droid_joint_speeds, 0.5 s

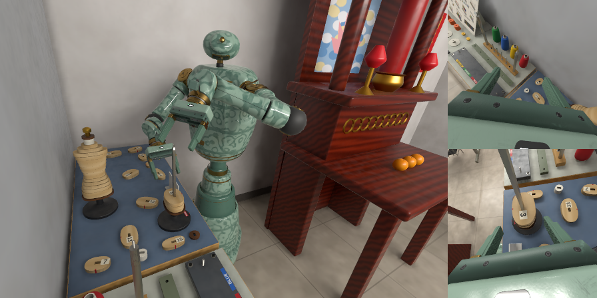R joints 47 7 -59 92 76 -79 5, 434 133 986, 11 68 -73, 99 -17 0, 85. L joints 88 64 -66 117 84 -108 101, 542 359 1236, 72 25 -65, 33 -94 0, 88. Torso joints 406. Base. Camera 870 835 1485, -67 -61 -42, -70 71 8

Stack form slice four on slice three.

[0.36, 0.41, 0.08, 0.12, 1.14, -0.68, -0.37, 0.22, 0.00, 0.00, 0.00, 0.00, 0.01, -0.01, 0.00, 0.20, -0.001, 0.000, 0.000, 0.000]
